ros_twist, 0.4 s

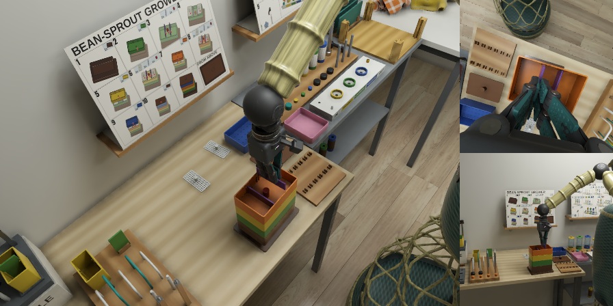R 606 137 1016, -7 1 -100, 24 97 -1, 3. Base. Camera 399 642 1767, 34 -54 -77, -89 -45 -8

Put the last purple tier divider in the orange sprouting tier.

twist: {linear: {x: -0.008, y: 0.003, z: -0.039}, angular: {x: -0.04, y: -0.16, z: 0.00}}
gripper: {position: 0.000}
cmd_vel: {linear: {x: 0.000, y: 0.000}, angular: {z: 0.000}}
